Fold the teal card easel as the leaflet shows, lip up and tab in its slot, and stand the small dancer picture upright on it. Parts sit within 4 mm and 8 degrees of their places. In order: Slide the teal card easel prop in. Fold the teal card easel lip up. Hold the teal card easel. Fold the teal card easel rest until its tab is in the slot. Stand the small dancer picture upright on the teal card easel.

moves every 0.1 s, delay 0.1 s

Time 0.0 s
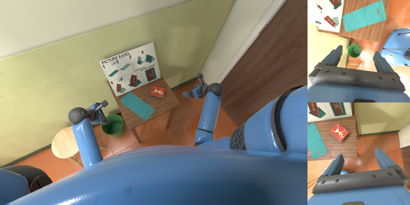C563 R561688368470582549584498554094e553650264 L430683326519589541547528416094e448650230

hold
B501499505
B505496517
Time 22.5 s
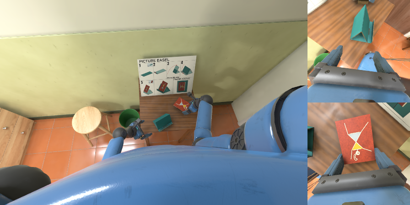C563 R564728354474595520559499581089e555650270 L489718313559573535552500414094e441648218

R489464489495464488500
R485467488496463487500
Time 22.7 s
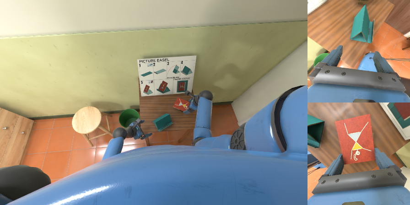C563 R563720352478597511540498592089e554650270 L489718313559573535552500414094e441648218

R481471487498463486500
R479474487500463486500
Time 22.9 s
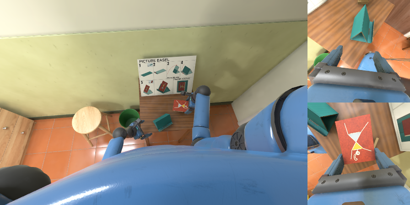C563 R560713349486599503512498599089e553650269 L489718313559573535552500414094e441648218

R476479486502463486500
R474483486504463487500
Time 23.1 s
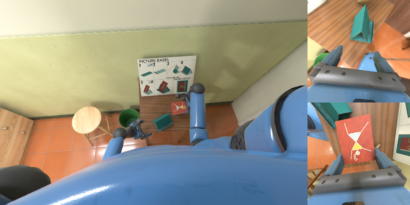C563 R555707347497600501484498599089e551650266 L489718313559573535552500414094e441648218

R472486486506463488500
R471489487507463489500
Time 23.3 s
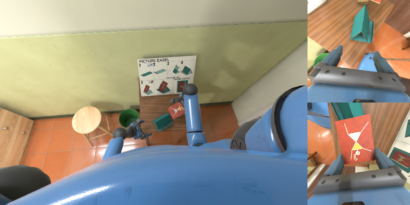C563 R549703344507600505456499590089e551650261 L489718313559573535552500414094e441648218

R470492488509463490500
R469495488511463491500
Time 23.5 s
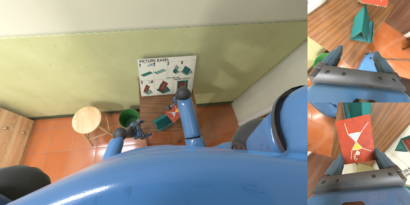C563 R543701341513598513432499574089e552650255 L489718313559573535552500414094e441648218

R468498489512462493500
R468501490513462496500
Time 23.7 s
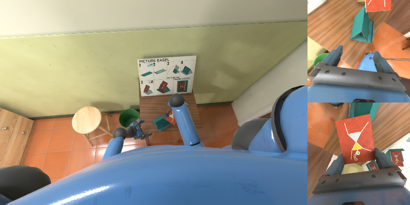C563 R536699338515596525414500551089e555650248 L489718313559573535552500414094e441648218

R469504492514462498500
R471506493515462500500
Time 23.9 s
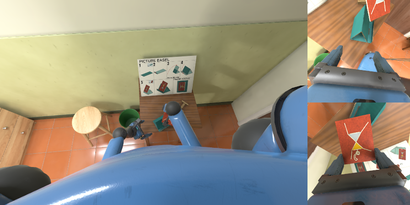C563 R529699336510592538403500524089e559649242 L489718313559573535552500414094e441648218

R473508494515461502500
R476509495514463504500
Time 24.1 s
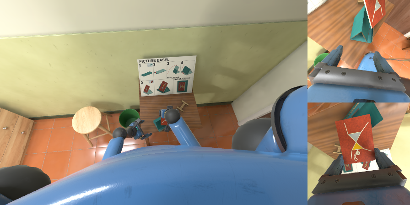C563 R522701334498587549400500495089e564647236 L489718313559573535552500414094e441648218

R483509497511471504500
R490509499507480503500
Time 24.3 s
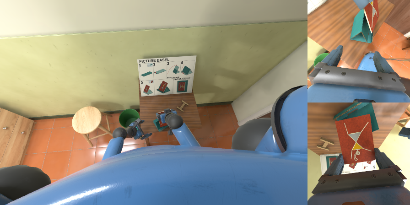C563 R517703333480581555406500466089e565645231 L489718313559573535552500414094e441648218

R495508500503490502500
R498506500501497501500
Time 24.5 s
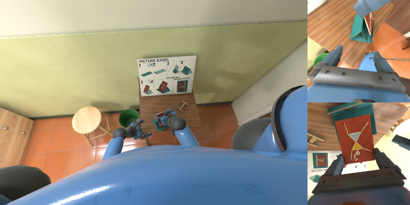C563 R515704333472578556411501454089e564644229 L489718313559573535552500414094e441648218

R499503500
hold
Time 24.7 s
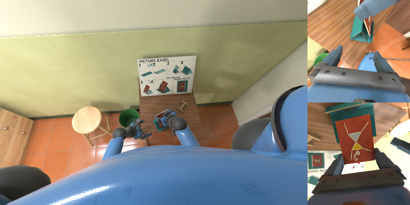C563 R514706333468577555414500449089e564644228 L489718313559573535552500414094e441648218

hold
R500509500
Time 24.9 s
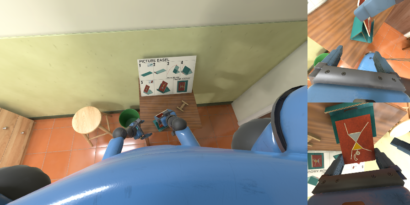C563 R514706333467577555414500449089e564644228 L489718313559573535552500414094e441648218

R500517500499499500500
R500516499
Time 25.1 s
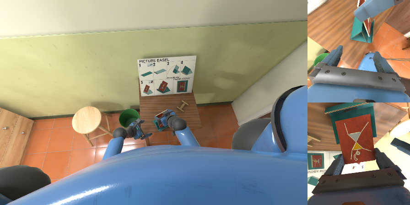C563 R514708333468577555414500449089e564645229 L489718313559573535552500414094e441648218

R501511499
R502507498
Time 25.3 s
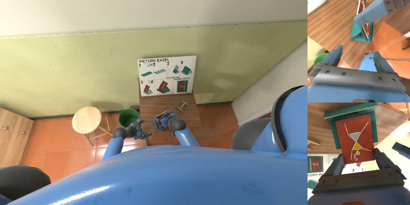C563 R514712333467577555414500448089e563645230 L489718313559573535552500414094e441648218

R501504498
R501503498
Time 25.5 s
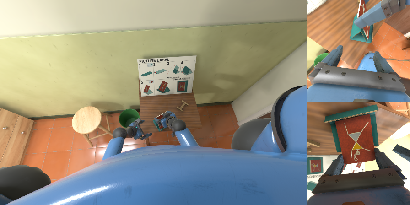C563 R514713332467577555414500448089e563645229 L489718313559573535552500414094e441648218

hold
hold
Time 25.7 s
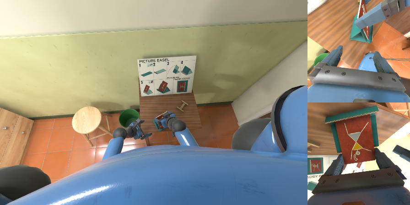C563 R514714332467577555414500448089e563645230 L489718313559573535552500414094e441648218

R500500500500500500500
hold
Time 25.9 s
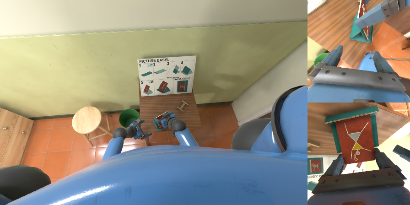C563 R514714332467577555414500448089e563645230 L489718313559573535552500414094e441648218

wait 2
R500500500500500500510
hold
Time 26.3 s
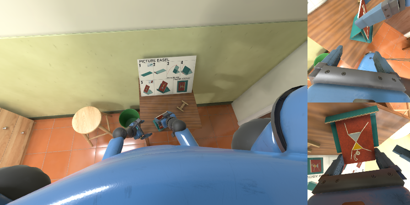C563 R514713332467577555415500448089e563645229 L489718313559573535552500414094e441648218

hold
hold
hold
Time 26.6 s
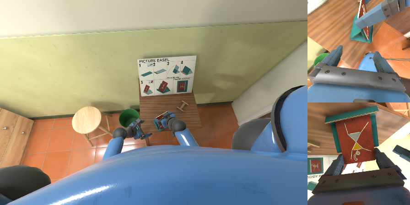C563 R514714332467577555414500448093e563645229 L489718313559573535552500414094e441648218

hold
R501496498
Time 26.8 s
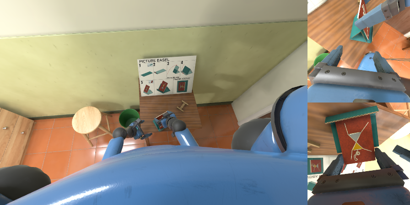C563 R514714332467577555414500448094e563645229 L489718313559573535552500414094e441648218

R504489492
R507476487
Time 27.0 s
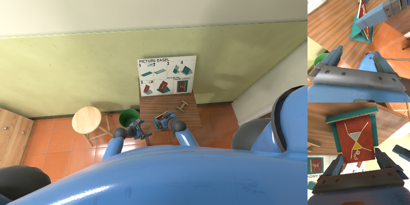C563 R514712331467577555414500448094e563645229 L489718313559573535552500414094e441648218

R508459486
R509448490
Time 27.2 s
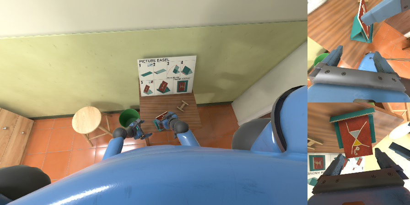C563 R516706328467577555415500448094e564643225 L489718313559573535552500414094e441648218

R513449497
R513461502
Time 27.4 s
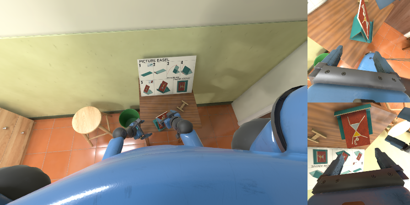C563 R518694327467577555414500448094e565641221 L489718313559573535552500414094e441648218

R507480503
hold
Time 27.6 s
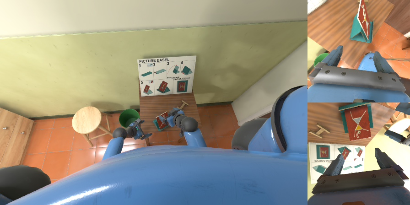C563 R521688327467577555414500448094e563640218 L489718313559573535552500414094e441648218

hold
hold
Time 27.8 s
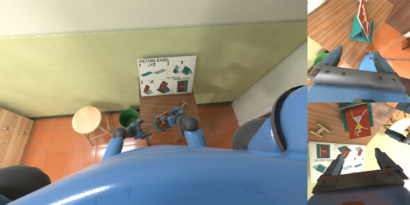C563 R521686327467577555415500448094e562640218 L489718313559573535552500414094e441648218

hold
hold
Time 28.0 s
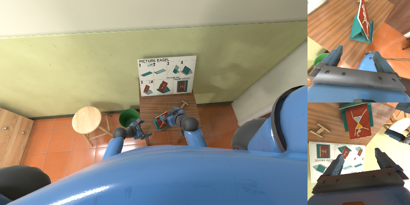C563 R521686327467577555415500448094e562640218 L489718313559573535552500414094e441648218

hold
hold
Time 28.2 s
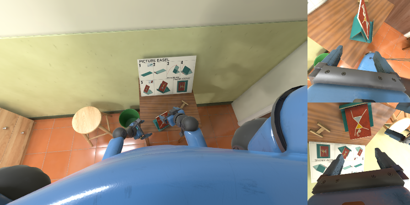C563 R521686327467577555415500448094e562640218 L489718313559573535552500414094e441648218

hold
hold
